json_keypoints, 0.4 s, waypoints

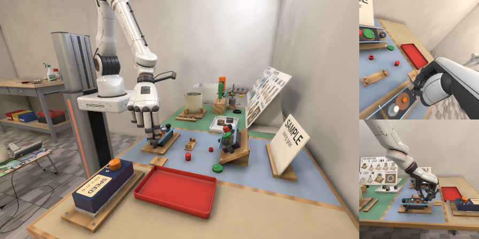R 487 -294 76, 0 0 -100, 40 -91 0, 15, tips 21 48 176, 34 82 178, 9 86 177, -14 61 80, -31 60 73. Base. Camera 775 -805 340, -31 89 -34, 95 32 -3
{"arm": {"points": [487.6, -294.7, 195.9, 480.2, -278.6, 76.0, 494.2, -310.3, 75.8], "thumb": [21.2, 48.1, 176.3], "index": [33.7, 82.5, 178.0], "middle": [9.0, 85.6, 177.5], "ring": [-14.0, 60.8, 79.9], "little": [-31.3, 59.5, 72.5]}, "base": [0.0, 0.0, 0.000]}

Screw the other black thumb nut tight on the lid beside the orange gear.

{"arm": {"points": [486.7, -295.0, 190.2, 483.0, -285.3, 70.2, 491.3, -304.4, 70.2], "thumb": [21.8, 54.6, 174.6], "index": [32.8, 78.7, 176.9], "middle": [8.8, 82.6, 176.1], "ring": [-14.1, 61.0, 79.4], "little": [-30.8, 59.5, 72.6]}, "base": [0.0, -0.1, -0.001]}
